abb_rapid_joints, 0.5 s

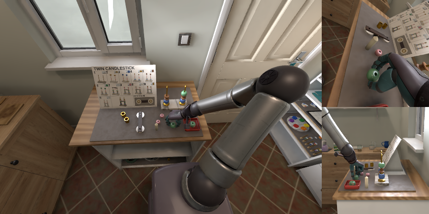R joints 45 45 39 121 34 19 -115, 430 38 36, 0 0 -100, 41 91 0, 36, tips 15 20 125, 24 72 126, 7 72 126, -10 41 66, -22 39 60. Torso joints 704. Base. Head -4 52. Camera 17 148 753, 62 -4 -78, -7 -100 0
MoveAbsJ [45.1,45.0,38.5,120.8,33.9,18.9,-114.5], vmax, fine, tool0;
g_MoveTo 36.5;
Set_thumb [14.9,20.2,125.0];
Set_index [24.5,71.5,125.8];
Set_middle [6.7,71.8,125.6];
Set_ring [-9.5,40.5,66.1];
Set_little [-21.7,39.1,60.0];
Set_torso [704.0];
Set_base [0.0,0.0,0.0];
Set_head [-4.1,51.6];

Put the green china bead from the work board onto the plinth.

g_MoveTo 19.6;
Set_thumb [17.8,48.9,116.3];
Set_index [21.6,54.2,121.6];
Set_middle [5.7,58.1,120.9];
Set_ring [-10.0,40.6,61.0];
Set_little [-20.3,39.1,56.0];
Set_base [-0.2,0.1,0.0];
